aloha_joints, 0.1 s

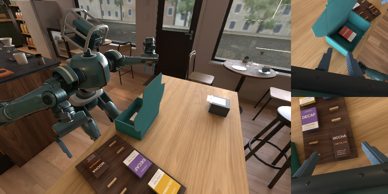R joints 72 84 -48 113 -102 84 35, 464 -429 132, 55 -6 -83, -14 -99 -1, 106. L joints 84 43 -44 110 -86 88 8, 454 103 233, 36 -59 -73, -86 -52 -1, 35. Torso joints 278. Base. Camera 830 -595 593, -41 72 -57, 86 51 3
[1.470, 0.747, -0.761, 1.926, -1.492, 1.539, 0.147, 0.32, 1.248, 1.464, -0.846, 1.965, -1.772, 1.471, 0.605, 0.97, 0.278, 0.000, 0.000, 0.000]

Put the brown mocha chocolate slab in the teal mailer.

[1.469, 0.747, -0.761, 1.925, -1.493, 1.539, 0.147, 0.32, 1.222, 1.430, -0.868, 1.930, -1.809, 1.445, 0.599, 0.87, 0.278, 0.000, 0.000, 0.000]
